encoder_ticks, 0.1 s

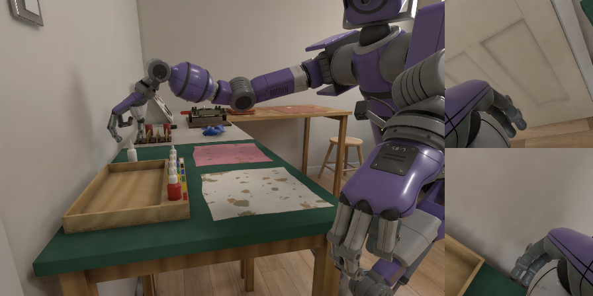R joints 103 20 -32 52 29 -76 16, 753 -250 100, 0 0 -100, 99 -11 0, 43, tips 15 18 124, 24 76 126, 6 76 125, -10 40 66. L joints 38 48 9 133 34 -99 40, 450 345 52, 0 0 -100, -94 -34 0, 43, tips 15 -18 124, 24 -76 125, 6 -76 125, -10 -41 66. Torso joints 308. Base. Camera 677 544 259, -26 -93 -26, -96 28 -3
3220,2279,1687,2639,2380,1184,2233,43,15,18,124,24,76,126,6,76,125,-10,40,66,2476,2595,2148,3557,2434,919,2508,43,15,-18,124,24,-76,125,6,-76,125,-10,-41,66,308,0,0,2048

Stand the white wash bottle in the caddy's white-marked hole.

3187,2277,1687,2635,2373,1220,2237,43,15,18,124,24,76,126,6,76,125,-10,40,66,2476,2595,2148,3557,2434,919,2508,43,15,-18,124,24,-76,125,6,-76,125,-10,-40,65,308,0,0,2048
